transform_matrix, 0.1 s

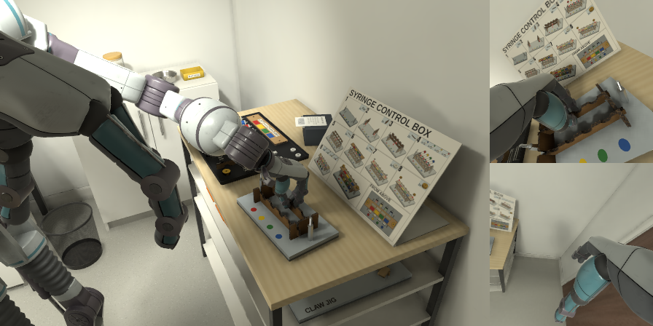R 591 -364 534, 0 0 -100, 100 0 0, 119, tips 21 -14 152, 30 130 154, 6 130 155. L 730 245 57, -2 9 -100, -79 -61 -4, 2, tips 21 -47 153, 34 -69 155, 9 -69 154. Base. Camera 769 -581 729, -16 82 -54, 99 14 -7
right matrix: -0.001 1.000 0.001 0.591 1.000 0.001 0.002 -0.364 0.002 0.001 -1.000 0.534; gripper: 0.119; thumb: 0.021 -0.014 0.152; index: 0.030 0.130 0.154; middle: 0.006 0.130 0.155
left matrix: 0.608 -0.794 -0.022 0.730 -0.790 -0.607 0.088 0.245 -0.083 -0.036 -0.996 0.057; gripper: 0.002; thumb: 0.021 -0.047 0.153; index: 0.034 -0.069 0.155; middle: 0.009 -0.069 0.154
base: 0.000 0.000 0.000

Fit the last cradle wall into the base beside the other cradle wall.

left matrix: 0.608 -0.794 -0.021 0.731 -0.790 -0.607 0.089 0.243 -0.083 -0.037 -0.996 0.055; gripper: 0.000; thumb: 0.021 -0.055 0.151; index: 0.033 -0.064 0.153; middle: 0.009 -0.065 0.153
